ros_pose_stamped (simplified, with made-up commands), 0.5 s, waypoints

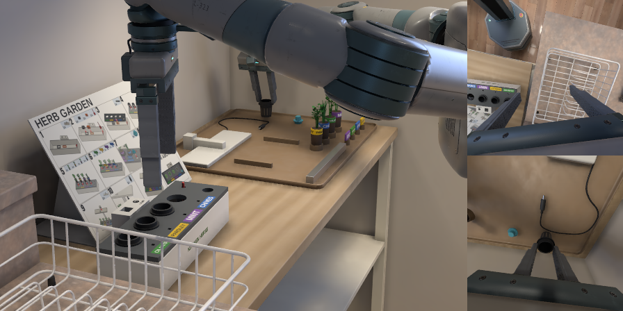R 509 -907 79, -13 -35 -93, 94 -35 0, 40. L 624 397 332, 0 0 -100, 0 100 0, 128. Base. Camera 440 1409 697, 7 -94 -33, -100 -7 -2
right_pose: {position: {x: 0.5087, y: -0.9073, z: 0.0793}, orientation: {x: 0.806, y: 0.560, z: -0.157, w: 0.107}}
right_gripper: {position: 0.0405}
left_pose: {position: {x: 0.6244, y: 0.3972, z: 0.3320}, orientation: {x: 0.001, y: -1.000, z: -0.001, w: 0.001}}
left_gripper: {position: 0.1280}
base: {forward: 0.0000, left: 0.0000, turn_left: 0.000}

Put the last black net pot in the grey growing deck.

right_pose: {position: {x: 0.5317, y: -0.7901, z: 0.1324}, orientation: {x: 0.803, y: 0.564, z: -0.156, w: 0.110}}
right_gripper: {position: 0.0379}
left_pose: {position: {x: 0.6235, y: 0.3977, z: 0.3323}, orientation: {x: 0.001, y: -1.000, z: 0.000, w: 0.001}}
base: {forward: 0.0000, left: 0.0001, turn_left: 0.000}
